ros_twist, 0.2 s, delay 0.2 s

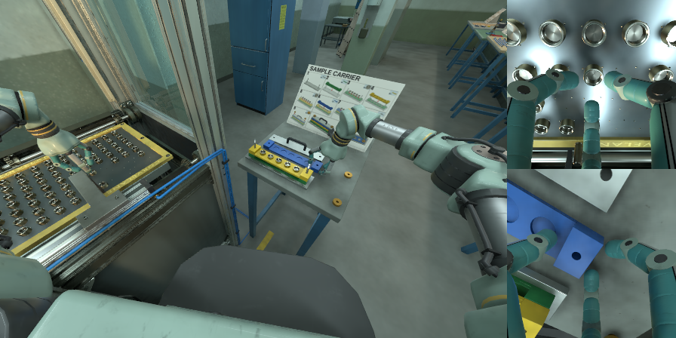R 626 -200 17, 7 12 -99, -48 -86 -14, 48, tips 0 -47 147, 21 12 146, -21 12 147. L 444 693 79, 0 -1 -100, 100 3 0, 32, tips 0 24 147, 20 -12 146, -21 -12 147. Base. Head 8 47. Camera 105 13 533, 67 9 -73, 14 -99 0

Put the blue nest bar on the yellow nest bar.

right_twist: {linear: {x: 0.000, y: 0.000, z: 0.000}, angular: {x: 0.00, y: 0.00, z: 0.00}}
right_gripper: {position: 0.023}
right_thumb: {thumb_x: 0.000, thumb_y: 0.065, thumb_z: -0.023}
right_index: {index_x: -0.030, index_y: -0.016, index_z: -0.019}
right_middle: {middle_x: 0.020, middle_y: -0.009, middle_z: -0.001}
left_twist: {linear: {x: 0.000, y: 0.000, z: 0.000}, angular: {x: 0.00, y: 0.00, z: 0.00}}
left_gripper: {position: 0.032}
left_thumb: {thumb_x: 0.000, thumb_y: 0.000, thumb_z: 0.000}
left_index: {index_x: 0.000, index_y: 0.000, index_z: 0.000}
left_middle: {middle_x: 0.000, middle_y: 0.000, middle_z: 0.000}
cmd_vel: {linear: {x: 0.000, y: 0.000}, angular: {z: 0.00}}
head: {pan: 0.00, tilt: 0.00}
